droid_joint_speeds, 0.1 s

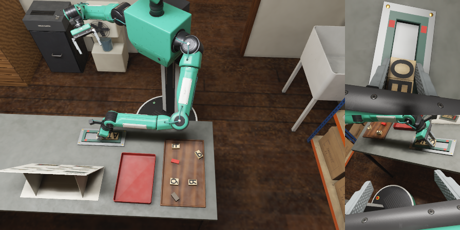R joints 2 70 26 143 -65 75 -5, 360 -254 385, 26 72 -65, 88 -46 -15, 110. L joints 53 23 -71 88 -125 60 2, 642 -9 36, 28 -42 -86, -84 -55 0, 44. Torso joints 746. Base. Camera 1016 797 1405, -45 -33 -83, -59 81 0

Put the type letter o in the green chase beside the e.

[0.00, 0.00, 0.00, 0.00, 0.00, 0.00, 0.00, 0.00, 0.00, 0.00, 0.00, 0.00, 0.00, 0.00, 0.00, 0.74, 0.000, 0.000, 0.000, 0.00]
